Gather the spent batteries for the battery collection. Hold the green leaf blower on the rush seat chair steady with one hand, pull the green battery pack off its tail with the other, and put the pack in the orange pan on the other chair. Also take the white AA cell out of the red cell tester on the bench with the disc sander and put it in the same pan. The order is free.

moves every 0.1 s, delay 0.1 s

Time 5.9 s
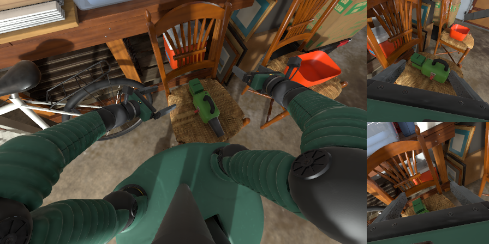C568 R568618355482548586598512514110e542542243 L481631327561551561569504428110e450541231 E479569

R500498499 L500499499
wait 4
R491512505497498498494 L510507503494496497460
R482526512494497497500 L520515508488492494460
R479532515493496497500 L524519510486490493460e497503518
R479531515493496496500 L524519509486490493471
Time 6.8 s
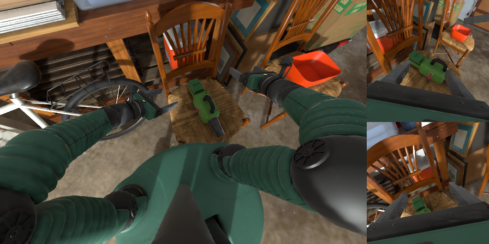C568 R565624358481552583598511516104e544541248 L485634329560553560573495432082e450541235 E479569

R479529513493496496500 L523518508486490493500
R479529513493496496500 L525518507485490493500
R479530513493496496500 L525518508485490493500
R479530513493496496500 L524518508486490493500
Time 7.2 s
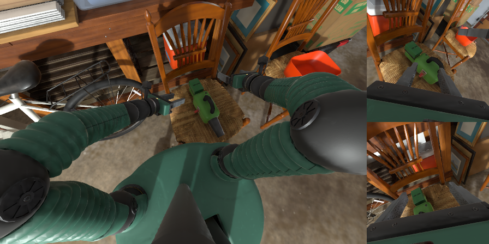C568 R555638364479562576597507521104e546540261 L496643333557560556581473447053e449543244 E479569

R480530513493496496500 L524518508486490494500
R480529513493496496500 L524518507486490494500
R479529513493496497500 L524518508486490493500
R479529513493496497500 L524518508486490493500
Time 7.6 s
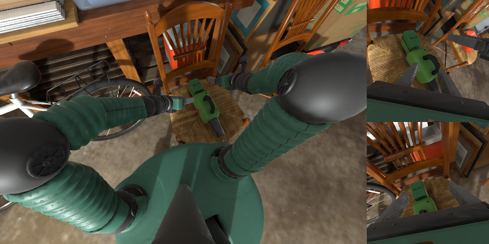C568 R547652370478571567596504527104e547542277 L507652337555566551583456467053e449547255 E479569

R480529513493496496500 L524518508486491493500
R480528513494496496500 L524517507486491493500
R480528513494497496500 L523517507486490493500e486525532
R479528513493496496500 L523517508486490493500
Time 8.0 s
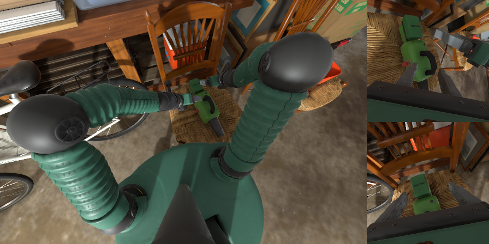C568 R538665376478579558595502532104e545548291 L518661341556571544581442490053e448555268 E479569

R480529513493496496500 L524517509486490493500
R480529513493496496500 L524516509486490493500
R480528513493496497500 L524516508486490493500
R482525512494497497500 L523515507487491493500
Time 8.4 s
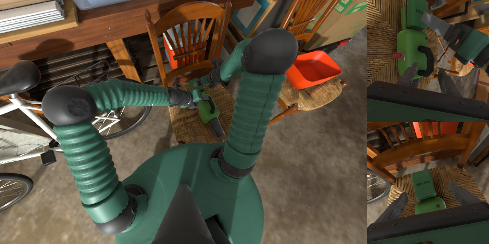C568 R529679382480586547593500538104e543556305 L528669344557574536574435516053e439571283 E479569

R488515507497498498500 L515509503493495496500
L504502500498498498500
hold
R500497499500500500500
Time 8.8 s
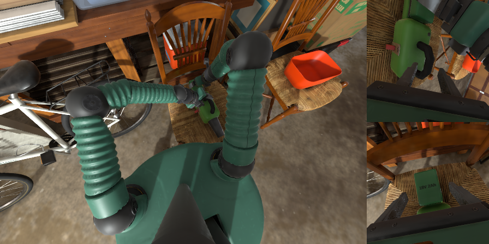C568 R524687385481589541591500541104e538562311 L535674346559574532568433531053e439580289 E479569

hold
hold
hold
hold
